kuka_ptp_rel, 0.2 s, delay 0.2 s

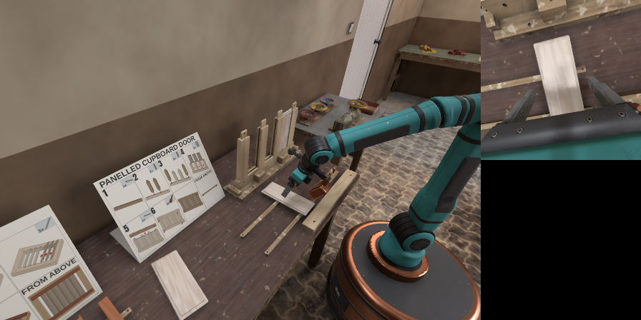R joints -39 -6 120 -15 52 -134, 521 315 81, 32 0 -95, 1 -100 1, 102. Base. Camera 195 1075 774, 51 -64 -58, -77 -64 3

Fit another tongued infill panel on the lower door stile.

; hold
